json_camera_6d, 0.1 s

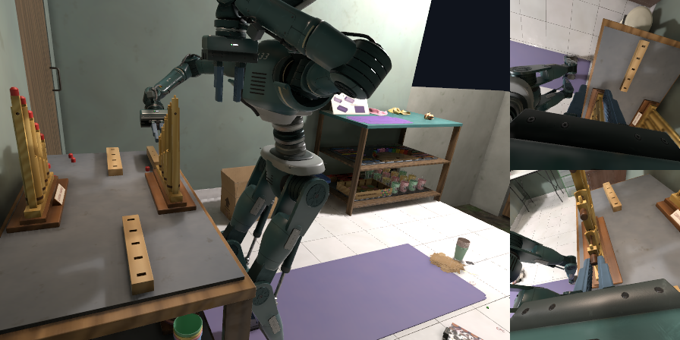R -334 -112 1152, 30 81 -51, -91 7 -41, 12. L -60 -163 723, -7 94 34, -90 8 -42, 31. Base. Camera 456, 8 -94 -33
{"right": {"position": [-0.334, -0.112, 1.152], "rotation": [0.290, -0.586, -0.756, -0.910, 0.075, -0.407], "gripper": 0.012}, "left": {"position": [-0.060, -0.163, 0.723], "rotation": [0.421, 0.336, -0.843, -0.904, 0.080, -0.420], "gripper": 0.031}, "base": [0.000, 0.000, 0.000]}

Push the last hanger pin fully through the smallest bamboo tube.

{"right": {"position": [-0.332, -0.111, 1.149], "rotation": [0.290, -0.585, -0.758, -0.910, 0.075, -0.407], "gripper": 0.000}, "left": {"position": [-0.059, -0.163, 0.723], "rotation": [0.421, 0.336, -0.843, -0.904, 0.080, -0.420], "gripper": 0.031}, "base": [0.000, 0.000, 0.000]}
